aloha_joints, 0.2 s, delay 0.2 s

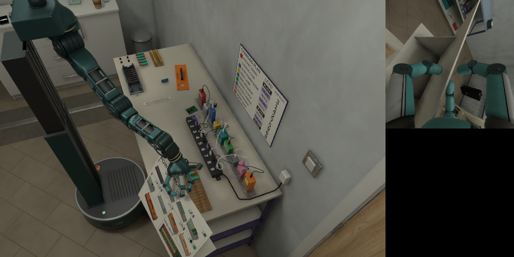R joints 61 51 44 8 -58 77, 359 -646 240, -19 -77 -61, -84 -19 50, 32, tips 0 -24 136, 21 12 137, -21 12 136. Torso joints 825. Base. Camera 221 -1145 1298, 22 60 -77, 94 -34 1
[1.071, 0.883, 0.769, 0.148, -1.009, 1.345, 0.22, 0.000, -0.024, 0.136, 0.021, 0.012, 0.137, -0.021, 0.012, 0.136, 0.825, 0.000, 0.000, 0.000]

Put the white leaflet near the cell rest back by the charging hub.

[1.071, 0.883, 0.769, 0.148, -1.009, 1.345, 0.14, 0.000, -0.018, 0.136, 0.016, 0.009, 0.137, -0.017, 0.009, 0.136, 0.825, 0.000, 0.000, 0.000]
